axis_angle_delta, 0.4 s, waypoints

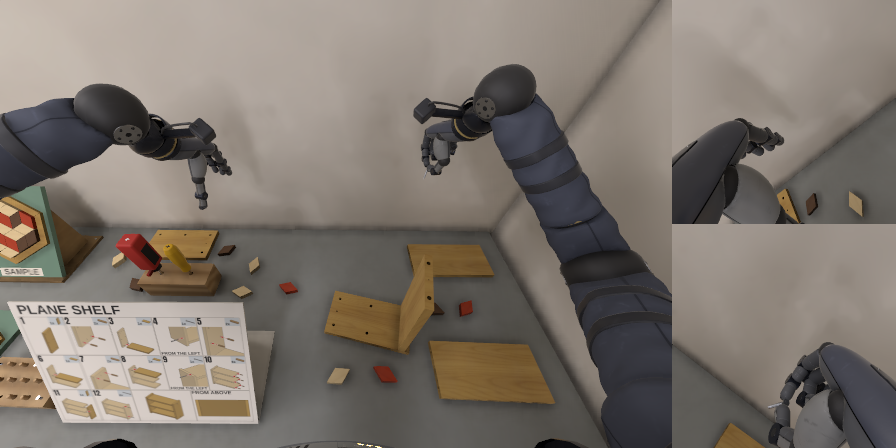R 598 -212 353, 0 0 -100, 100 9 0, 0, tips 18 35 106, 19 55 107, 6 44 72, -10 40 65, -21 39 59. L 551 264 344, 0 0 -100, -100 10 0, 96, tips 15 12 123, 21 -104 125, 4 -106 125, -12 -107 121, -28 -104 102. Base. Head 0 47. Camera 130 -1 672, 68 0 -73, 0 -100 0

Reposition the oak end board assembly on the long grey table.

right position: 0.0 0.2 0.0; rotation: -0.97 0.25 -0.02 0.1; thumb: 0.0 0.2 0.0; index: 0.0 -0.1 0.0; middle: 0.0 0.0 0.0; ring: 0.0 0.0 0.0; little: 0.0 0.0 0.1
left position: -0.1 0.1 0.0; rotation: -0.85 -0.52 0.09 0.1; gripper: 9.5; thumb: 0.0 0.0 0.0; index: 0.0 -0.2 -0.1; middle: 0.0 -0.1 -0.1; ring: 0.0 0.0 0.0; little: 0.0 0.0 0.1
base: -0.4 0.0 -1.5
